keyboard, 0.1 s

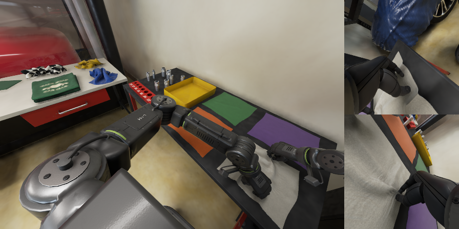R 451 498 241, 21 97 15, -58 0 81, 0, tips 13 33 103, 14 46 104, 6 38 53, -9 36 47, -18 35 43. L 291 497 120, 20 97 16, -59 -1 81, 17, tips 12 -17 104, 13 -57 105, 6 -37 62, -9 -33 55, -18 -33 50. Base. Head 36 44. Camera 510, 0 69 72, 100 0 0

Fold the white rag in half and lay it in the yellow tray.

L> d2 s2
